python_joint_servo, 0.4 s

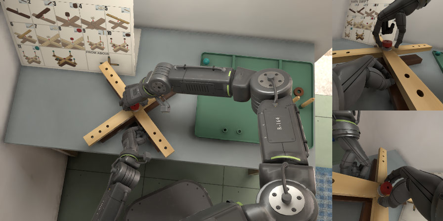R joints 57 34 -90 83 85 -37 -36, 484 -57 94, -1 0 -100, 24 97 -1, 37, tips 13 14 105, 20 64 105, 5 63 105, -9 34 53, -19 33 49. L joints -1 13 -47 90 -20 -28 92, 403 -52 33, 15 -68 -71, -98 -20 0, 0, tips 15 -33 104, 14 -44 104, 6 -37 61, -8 -34 55, -18 -33 49. Torso joints 856. Base. Camera 187 -37 1130, 23 -10 -97, -40 -92 0
right.servo_j([0.988, 0.586, -1.566, 1.451, 1.491, -0.644, -0.620])
right.gripper.move(0.037)
right.move_thumb(0.013, 0.014, 0.105)
right.move_index(0.020, 0.064, 0.105)
right.move_middle(0.005, 0.063, 0.105)
right.move_ring(-0.009, 0.034, 0.053)
right.move_little(-0.019, 0.033, 0.049)
left.servo_j([-0.024, 0.225, -0.820, 1.568, -0.350, -0.487, 1.610])
left.gripper.move(0.000)
left.move_thumb(0.015, -0.033, 0.104)
left.move_index(0.014, -0.044, 0.104)
left.move_middle(0.006, -0.037, 0.061)
left.move_ring(-0.008, -0.034, 0.055)
left.move_little(-0.018, -0.033, 0.049)
torso.move(0.856)
base.move(0.000, 0.000, 0.000)

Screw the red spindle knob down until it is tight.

right.servo_j([1.001, 0.422, -1.472, 1.126, 1.875, -1.064, -1.475])
right.gripper.move(0.036)
right.move_thumb(0.013, 0.015, 0.105)
right.move_middle(0.005, 0.064, 0.105)
right.move_ring(-0.009, 0.034, 0.055)
right.move_little(-0.018, 0.033, 0.049)
left.servo_j([-0.022, 0.221, -0.821, 1.556, -0.352, -0.486, 1.609])
left.move_thumb(0.013, -0.032, 0.104)
left.move_index(0.013, -0.046, 0.105)
left.move_middle(0.006, -0.037, 0.060)
